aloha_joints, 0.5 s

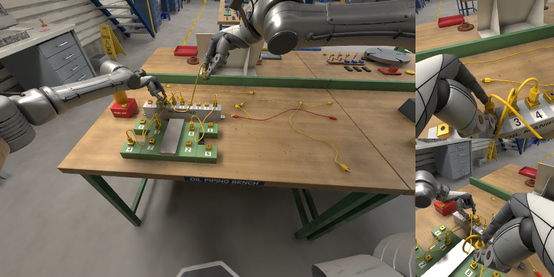R joints 98 73 -78 125 82 -46 84, 610 -83 321, -9 51 -86, 98 17 0, 2, tips 16 37 134, 18 62 136, 7 49 68, -11 47 60. L joints 78 43 -75 72 87 -36 43, 841 92 107, -6 -48 -88, -98 20 -4, 10, tips 16 -32 134, 16 -68 136, 7 -49 69, -11 -45 62. Torso joints 685. Base. Head -9 46. Camera 137 -13 534, 68 -10 -72, -15 -99 0
[1.355, 0.746, -1.311, 1.258, 1.518, -0.622, 0.743, 0.10, 0.016, -0.032, 0.134, 0.016, -0.068, 0.136, 0.007, -0.049, 0.069, -0.011, -0.045, 0.062, 1.708, 1.272, -1.365, 2.179, 1.432, -0.803, 1.473, 0.02, 0.016, 0.037, 0.134, 0.018, 0.062, 0.136, 0.007, 0.049, 0.068, -0.011, 0.047, 0.060, 0.685, 0.000, 0.000, 0.000, -0.151, 0.801]

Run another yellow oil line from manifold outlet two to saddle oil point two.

[1.426, 0.881, -1.316, 1.389, 1.523, -0.725, 0.806, 0.12, 0.015, -0.030, 0.134, 0.016, -0.071, 0.136, 0.007, -0.047, 0.079, -0.011, -0.043, 0.070, 1.703, 1.272, -1.367, 2.183, 1.423, -0.800, 1.478, 0.00, 0.011, 0.057, 0.127, 0.020, 0.044, 0.129, 0.007, 0.049, 0.067, -0.011, 0.047, 0.060, 0.687, 0.000, 0.000, 0.000, -0.152, 0.801]
